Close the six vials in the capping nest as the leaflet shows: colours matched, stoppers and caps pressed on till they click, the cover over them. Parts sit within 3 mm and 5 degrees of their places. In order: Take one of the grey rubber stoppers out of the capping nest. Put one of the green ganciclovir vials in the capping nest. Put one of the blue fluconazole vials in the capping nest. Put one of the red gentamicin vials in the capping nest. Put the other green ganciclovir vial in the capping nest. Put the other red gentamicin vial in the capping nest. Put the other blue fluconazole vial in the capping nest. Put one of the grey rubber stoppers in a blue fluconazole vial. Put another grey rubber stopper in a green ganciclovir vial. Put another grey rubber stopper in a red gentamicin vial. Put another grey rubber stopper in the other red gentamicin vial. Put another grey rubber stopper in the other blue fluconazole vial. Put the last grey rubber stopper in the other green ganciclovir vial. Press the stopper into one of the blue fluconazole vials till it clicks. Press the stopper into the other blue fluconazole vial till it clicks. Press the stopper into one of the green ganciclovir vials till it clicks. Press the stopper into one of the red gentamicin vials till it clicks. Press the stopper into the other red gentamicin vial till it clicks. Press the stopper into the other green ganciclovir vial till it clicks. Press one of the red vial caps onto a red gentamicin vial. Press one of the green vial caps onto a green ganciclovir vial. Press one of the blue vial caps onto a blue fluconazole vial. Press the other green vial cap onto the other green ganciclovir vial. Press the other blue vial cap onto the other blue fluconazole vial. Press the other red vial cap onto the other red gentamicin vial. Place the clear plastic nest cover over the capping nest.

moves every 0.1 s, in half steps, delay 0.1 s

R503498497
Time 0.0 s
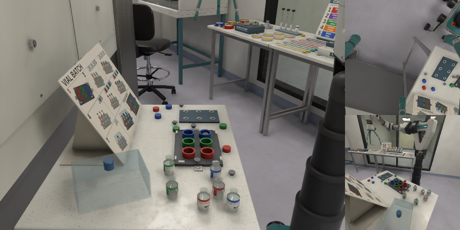C526 R548552589500600500481500402175t500404700i583548700m417548700e638495602

R501498497
R498498494501500502500
R491502493
R483506492500502504500
R474512489500504506500
R466516486500506511500
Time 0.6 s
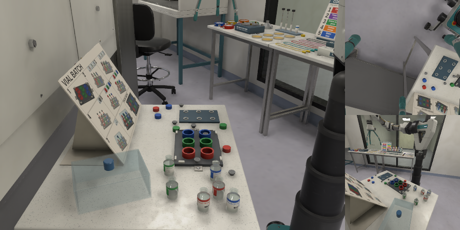C526 R547553588499600500481500402175t500404700i583548700m417548700e637494602

R457520481501506513500
R449526476500506515500
R438530472501506517500
R431536466500506520500
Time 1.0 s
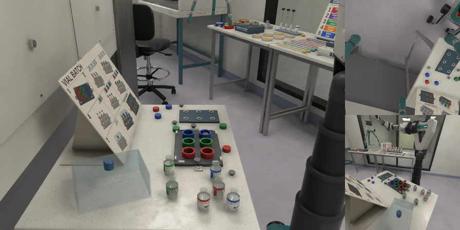C526 R539557586493600500477499403175t500404700i583548700m417548700e634493601

R422540459496506521500
R418544450495506524500
R411548440491504525500
R409554428490504528500e458512498
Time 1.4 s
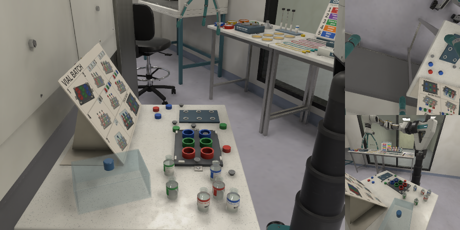C526 R526563580482598499474495403175t500404700i583548700m417548700e628491601

R408558415485502530500
R408562400480500530500
R410564386476498532500
R416568368472494531500
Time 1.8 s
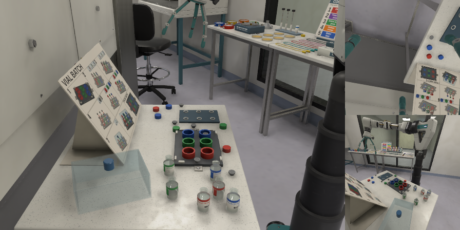C526 R511573567468594492475484405175t500404700i583548700m417548700e619493600

R428568361473490533500
R450562378482488534500
R476548412496486532500e492532501
R500532450511484530500e510526502
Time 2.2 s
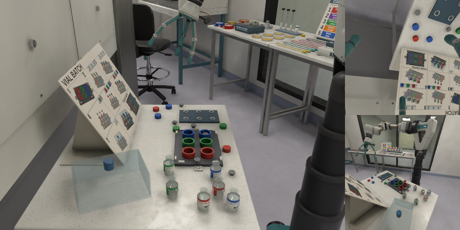C526 R499582549456588481482470406175t500404700i583548700m417548700e612496599

R513518475521484528500e522516506
R522506484525482528500e531514506
R525498481526482530500e536514509
R527492471524480531500e535512507
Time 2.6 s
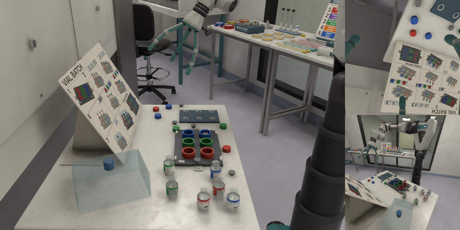C526 R499586543443581484496478403175t500404700i583548700m417548700e615500600

R529484462523480534500e535512507
R525474450519478535500e531510506
R516464445516476539500e529510507
R504456444513472540500e526512504
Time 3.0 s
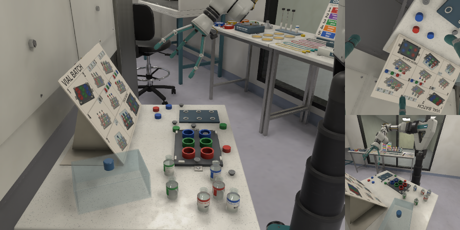C526 R502583538431571486509490401175t500404700i583548700m417548700e619501601

R495452441511468541500e521512504
R492454440509464542500e517510504
R498464440509458537500e516506502
R511478439512454534500e513500501
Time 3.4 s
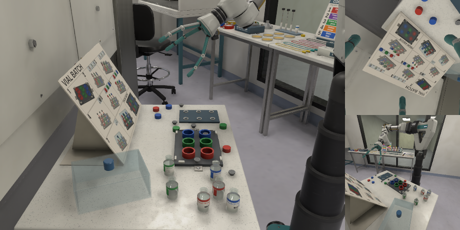C526 R500575528420556478527500404175t500404700i583548700m417548700e620502601

R526500439517452525500e510500502
R540522442521452519500e508504503
R554542447523450514500e510508502
R563560454526450506500e510508502
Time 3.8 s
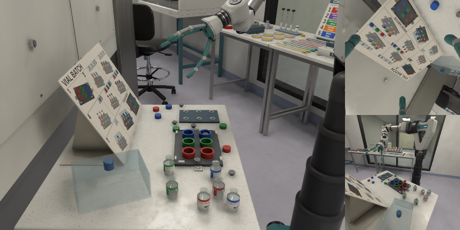C526 R503574520420548465546512412175t500404700i583548700m417548700e620501601

R575576462527448497500e508508503
R578580465526450485500
R572568470520456470500
R559548475515466459500
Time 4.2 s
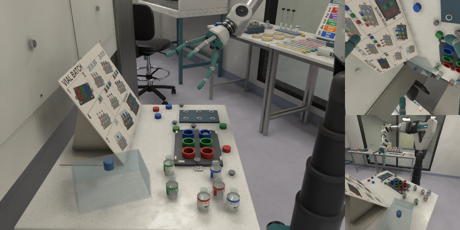C526 R515587512433554450570523432175t500404700i583548700m417548700e619501601

R547524482510476452500
R540510496512484451500e498516501
R535504511514492451500
R533504532519500453500
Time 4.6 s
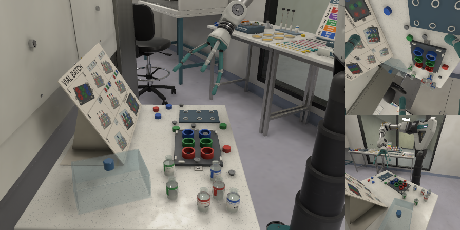C526 R524592509455570445582509444175t500404700i583548700m417548700e615499600

R530500550524508453500
R526496556525512457500e503522503
R524490562528514458500
R523488570529518462500
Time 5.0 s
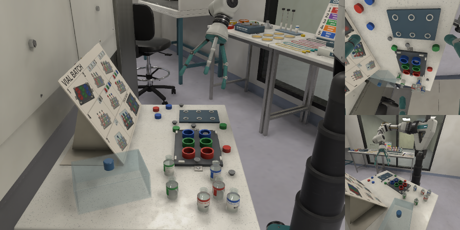C526 R529594516470583453581497442175t500404700i583548700m417548700e615498600

R521482576529520466500
R518480573529522470500
R517476571530524472500
R516474569528526475500e502524504
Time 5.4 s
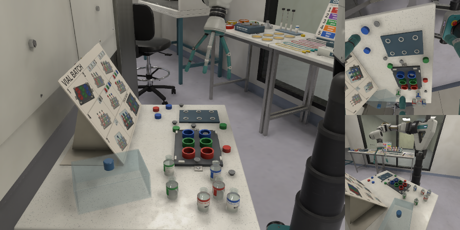C526 R533592530484594471572491432175t500404700i583548700m417548700e614498600

R517472565527526478500
R518474562525526481500
R514472559523524484500
R513472551521522487500
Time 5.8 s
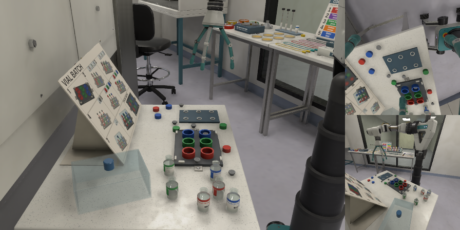C526 R536589541492599486561493421175t500404700i583548700m417548700e614501600

R512472543519518488500
R511476537516516491500
R511478530514514492500
R510484524510512493500
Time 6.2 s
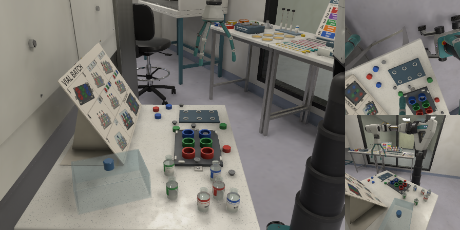C526 R538586549497600495553497416175t500404700i583548700m417548700e614500600

R507486517508508494500
R504490509506506498500
hold
hold
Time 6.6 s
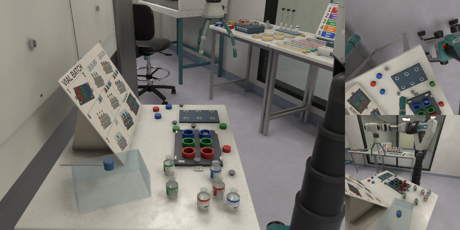C526 R539584553500600500548500412175t500404700i583548700m417548700e614499600

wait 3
R503498497
R504496494
hold
hold
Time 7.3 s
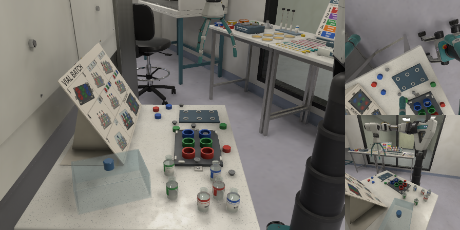C526 R539583553500600500548500412175t500404700i583548700m417548700e614499600

hold
R503500497
R506508500t500506500i495497500m505497500
R509520501500502500500t500512500i490494500m510494500
R512532503500504500500t500512500i490494500m510494500
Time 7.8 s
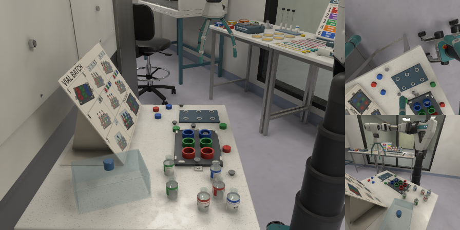C526 R540585553500600500548500412167t500410700i578545700m422545700e614499600

R515540505t500511500i491495500m509495500
R515542505500504500500t500511500i490495500m510495500
R514538503500504500500t500511500i490495500m510495500
R511524500t500511500i491494500m509494500
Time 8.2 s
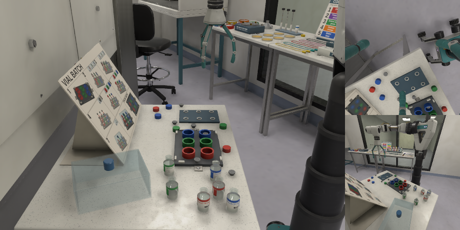C526 R542591554500600500546500411137t500426700i565538700m435538700e615501600

R506512500t500511500i491494500m509494500
Rt500511500i490494500m510494500
Rt500511500i490495500m510495500
Rt500511500i490495500m510495500
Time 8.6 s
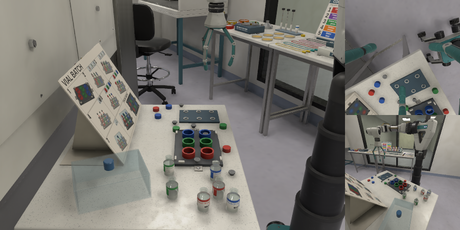C526 R543593554500600500545500411109t500440700i553531700m447531700e616502600

Rt500511500i490494500m510494500
Rt500512500i490494500m510494500
Rt500512500i490494500m510494500 B500504504
Rt500512500i490494500m510494500 B498513515
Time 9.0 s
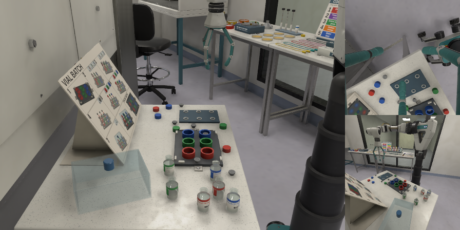C526 R542593554500600500545500411080t500455700i541524700m459524700e615502600

Rt500512500i490494500m510494500 B496526530
Rt500512500i489494500m511494500 B494538545
Rt500511500i489494500m511494500 B493549558
Rt500506500i495497500m505497500 B491557568
